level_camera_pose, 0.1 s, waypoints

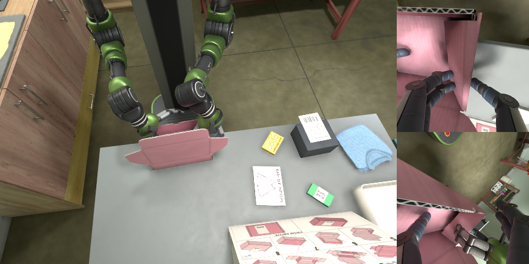R -127 762 407, 72 66 21, 29 -56 77, 120, tips 0 -69 145, 12 68 146, -12 68 147. L -4 771 351, -10 93 -34, 98 15 11, 26, tips 0 21 145, 12 -25 146, -12 -20 146. Base. Camera 819, -4 89 46, 100 5 0
R468690352572566521529444577120t500500500i500500500m500500500 L499693338490593466598515511026t500500500i500500500m500500500 B500500500

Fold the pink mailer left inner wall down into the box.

R468694353572564526529438573126t500480492i500501500 L499696337494593464599511512011t500497500i500503500m500502500
